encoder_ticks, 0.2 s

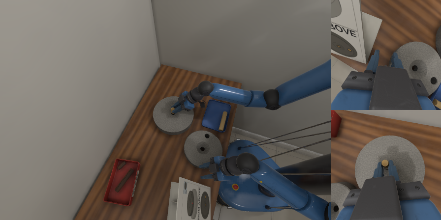R joints -21 22 83 12 -62 -17, 655 52 94, 55 41 -72, 59 -80 0, 19. L joints -3 -27 134 -21 -77 35, 377 278 77, 51 32 -80, 54 -84 0, 37. Torso joints 652. Base. Camera 428 429 861, 31 -39 -87, -86 -51 -8
1805,2294,2990,2182,1339,1859,19,2014,1744,3574,1810,1173,2442,37,652,0,0,2048

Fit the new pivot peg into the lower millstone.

1805,2293,2981,2183,1349,1857,0,2014,1744,3574,1810,1173,2442,37,652,0,0,2048
